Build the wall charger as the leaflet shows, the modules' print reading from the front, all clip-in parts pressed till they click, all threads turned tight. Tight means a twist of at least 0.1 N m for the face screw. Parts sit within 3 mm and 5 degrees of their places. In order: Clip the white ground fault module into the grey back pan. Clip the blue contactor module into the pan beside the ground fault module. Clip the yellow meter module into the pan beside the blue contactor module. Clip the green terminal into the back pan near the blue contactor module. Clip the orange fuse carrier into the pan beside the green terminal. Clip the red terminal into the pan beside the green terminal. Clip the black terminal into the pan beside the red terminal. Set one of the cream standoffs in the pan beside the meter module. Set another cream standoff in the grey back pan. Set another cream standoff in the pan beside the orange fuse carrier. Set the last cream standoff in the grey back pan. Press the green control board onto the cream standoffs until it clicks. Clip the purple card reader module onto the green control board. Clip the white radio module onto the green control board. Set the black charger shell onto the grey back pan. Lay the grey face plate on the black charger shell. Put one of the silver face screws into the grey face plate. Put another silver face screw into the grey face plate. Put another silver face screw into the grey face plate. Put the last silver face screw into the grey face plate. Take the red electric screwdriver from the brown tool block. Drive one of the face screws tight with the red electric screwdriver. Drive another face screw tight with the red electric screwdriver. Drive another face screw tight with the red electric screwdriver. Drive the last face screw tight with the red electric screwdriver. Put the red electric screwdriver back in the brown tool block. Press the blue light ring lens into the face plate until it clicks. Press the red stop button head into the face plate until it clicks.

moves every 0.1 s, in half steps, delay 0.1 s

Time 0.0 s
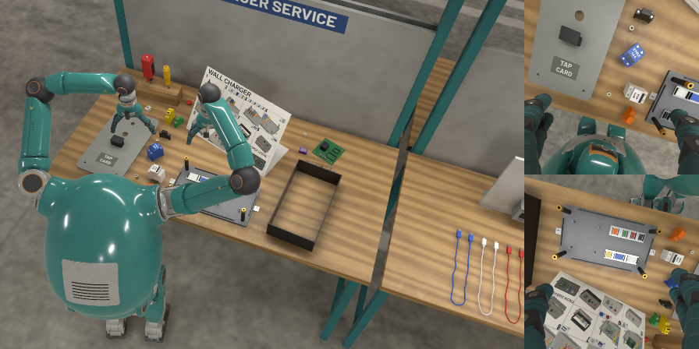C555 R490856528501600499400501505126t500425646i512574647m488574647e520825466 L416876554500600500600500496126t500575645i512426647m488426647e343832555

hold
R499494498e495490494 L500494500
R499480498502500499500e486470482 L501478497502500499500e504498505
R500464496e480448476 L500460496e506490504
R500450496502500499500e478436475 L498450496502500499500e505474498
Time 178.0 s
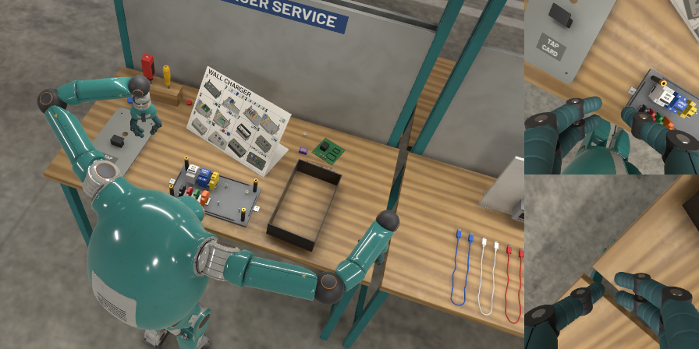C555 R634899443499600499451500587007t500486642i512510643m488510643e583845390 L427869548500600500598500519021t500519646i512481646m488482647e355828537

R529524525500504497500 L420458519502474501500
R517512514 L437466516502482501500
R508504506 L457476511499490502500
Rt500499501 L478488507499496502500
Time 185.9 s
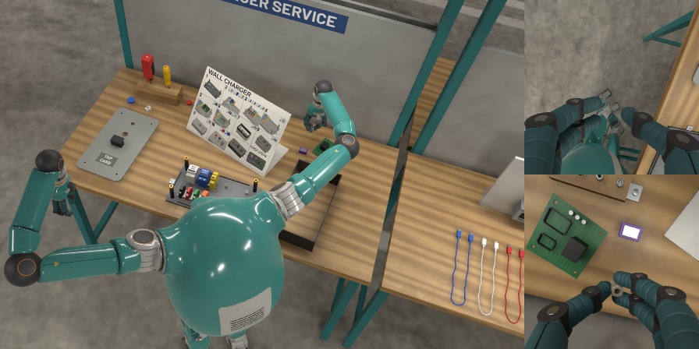C555 R596910596500600501400500497000t500492645i512510647m488507645e611852525 L382858456500600500514500599021t500519646i512481646m488482647e377821385

R452470414498468502500
R438488413500466502500
R434498415500464502500
R432500415498460502500
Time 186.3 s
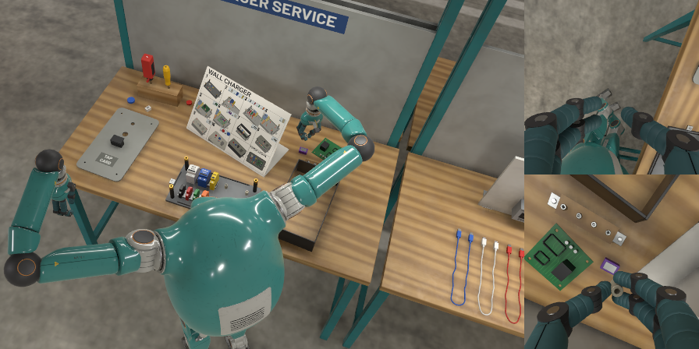C555 R585904578501600501404501472000t500492645i512510647m488507645e619837513 L381858456500600500514500599021t500519646i512481646m488482647e377821385

R432500417498458500500
R432500417500458500500
R432502417500458502500i500491496
R430500419498456502500
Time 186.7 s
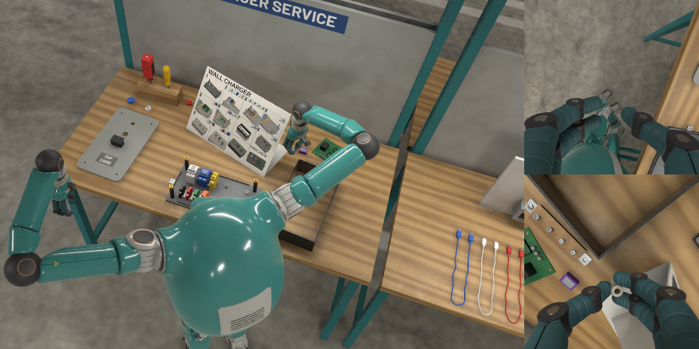C555 R570904559501600501417501444000t500492645i512510647m488507645e620827507 L381858456500600500514500599021t500519646i512481646m488482647e377821385

R424500422498454502500
R419500430498454502500
R415500436498456500500
R412500441500456500500
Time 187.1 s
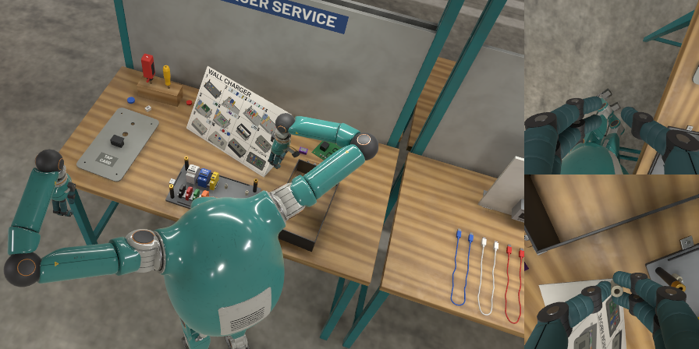C555 R554904542500600500442500419000t500492645i512510646m488507645e619829508 L381858456500600500514500599021t500519646i512481646m488482647e377821385

R406500447500456502500
R403500451498456500500e429596589
R403502451498458500500
R403500451500460500500
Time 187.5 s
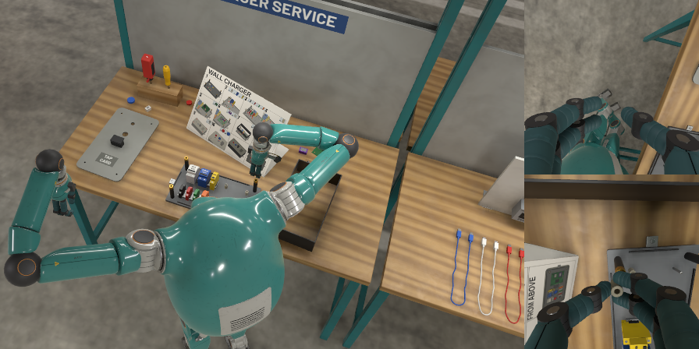C555 R533904530500600500472500404000t500492645i512510646m488507645e610851526 L382858456500600500514500599021t500519646i512481646m488482647e377821385

R403500451500462500500e384542572
R403502453498464502500e381514559
R403510453498468502500e382500549
R409524453500470500500e383512535
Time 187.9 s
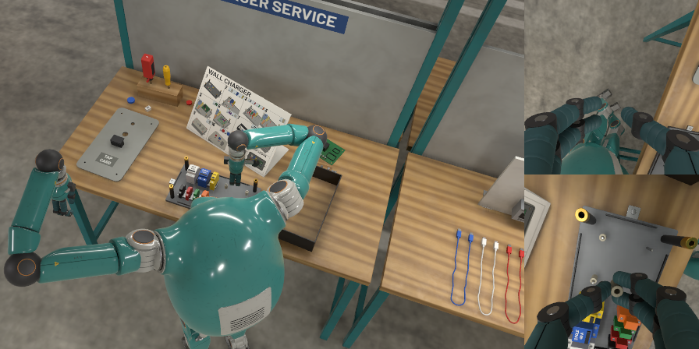C555 R512905520500600500500500400000t500492645i512510646m488507645e584861541 L381858456500600500514500599021t500519646i512481646m488482647e377821385

R427542462500474500500e404532517
R452560474500480502500e444544502
R475560486500486502500i500491496m500498500
R490544495500492502500
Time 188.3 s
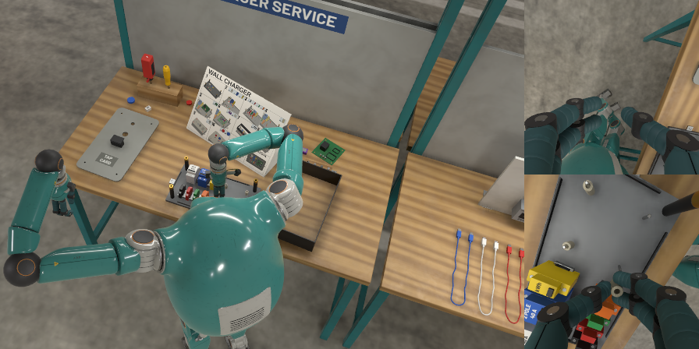C555 R498915512500600500518500402000t500492645i512510646m488507645e564866546 L381858456500600500514500599021t500519646i512481646m488482647e377821385

R498526500
hold
R500502500500500500500t500504498i500493497m500499500
hold
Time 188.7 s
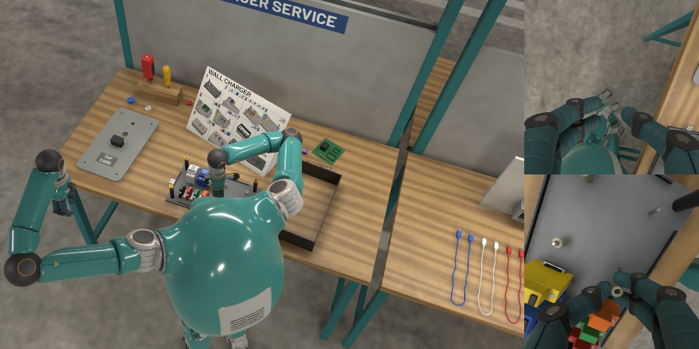C555 R497920512500600500520500402000t500492645i512510646m488508646e563871545 L381858456500600500514500599021t500519646i512481646m488482647e377821385

hold
R502500500
R504502498498500500500
R504504496496500500500
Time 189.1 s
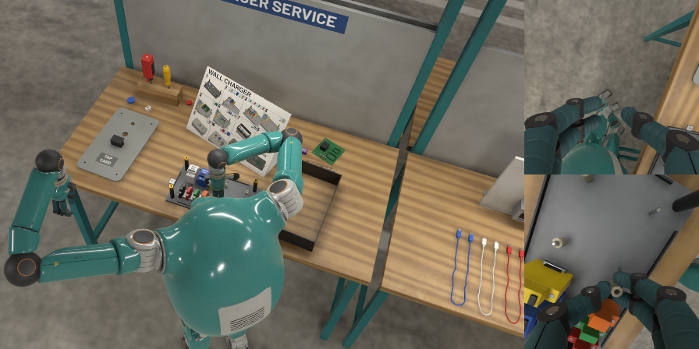C555 R497920512500600500521500402000t500492645i512509646m488508646e563871545 L381858456500600500514500599021t500519646i512481646m488482647e377821385

R504506494
R504506496496500500500
R504506496
R502506498498500500500
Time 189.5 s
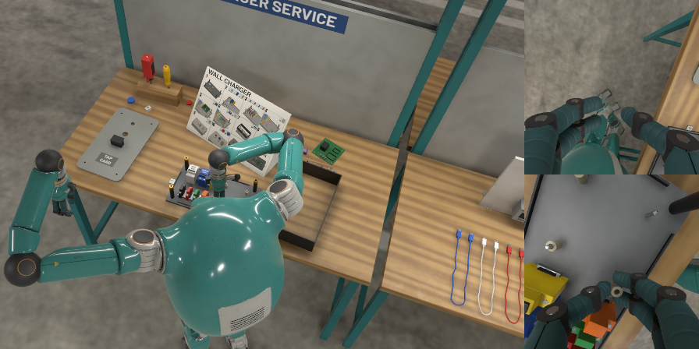C555 R498921511500600497521497402000t500492645i512509646m488508646e565872545 L381858456500600500514500599021t500519646i512481646m488482647e377821385

R502508500
R502510500
R500512500
R500512500
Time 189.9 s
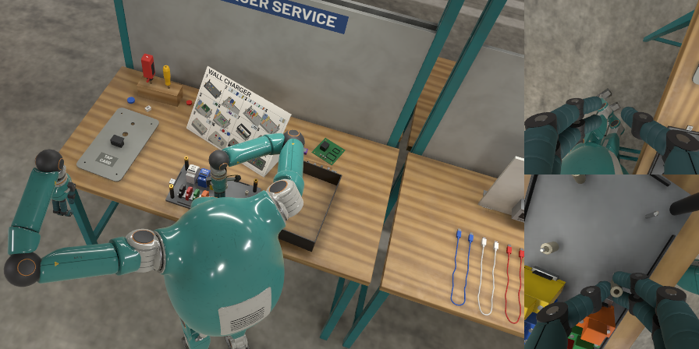C555 R499923511500600497521497402000t500492645i512509646m488508646e566873544 L381858456500600500514500599021t500519646i512481646m488482647e377821385

R500512502
R500512502
R500512500
R500510500
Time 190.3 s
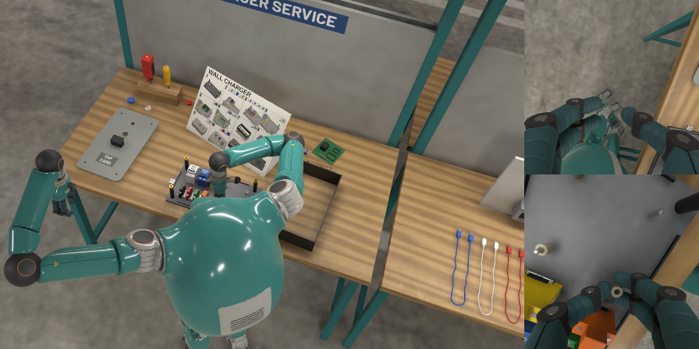C555 R499926511500600497521497402000t500492645i512509646m488508647e566874544 L381858456500600500514500599021t500519646i512481646m488482647e377821385

R500510502
R500512502
R500512500
R500512500t500505498m500498498
